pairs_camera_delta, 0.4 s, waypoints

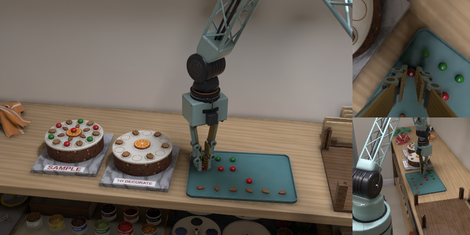R 86 144 1512, 0 88 48, 93 -18 33, 19. Camera 883, 0 -88 -48

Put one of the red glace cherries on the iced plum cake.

position x=-1 y=-11 z=-6 rotation rx=+0.0 ry=+0.0 rz=+0.1 grip=-5
